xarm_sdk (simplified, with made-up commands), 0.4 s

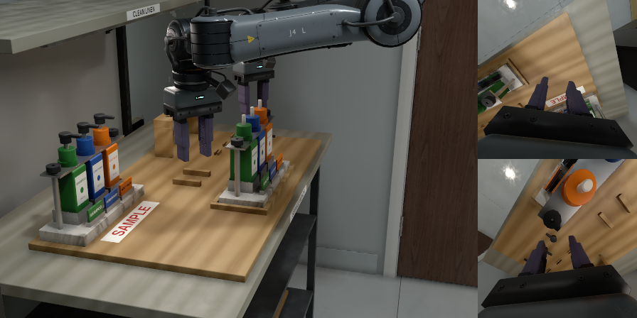R 278 -177 167, 0 0 -100, 61 79 0, 44. L 262 273 201, 0 0 -100, 62 79 0, 37. Base. Camera -142 1289 580, 28 -90 -34, -95 -30 0
right.set_servo_cartesian([277.8, -177.2, 167.2, -179.8, -0.2, 142.1])
right.set_gripper_position(401)
left.set_servo_cartesian([262.0, 273.3, 201.1, -179.9, -0.1, 141.9])
left.set_gripper_position(334)
base.move(0.0, 0.0, 0.0)

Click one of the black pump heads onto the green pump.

right.set_servo_cartesian([297.3, -220.4, 82.0, -179.9, -0.1, 176.2])
left.set_servo_cartesian([262.1, 272.8, 201.0, -179.9, -0.1, 141.9])
base.move(-0.1, -0.1, 0.0)
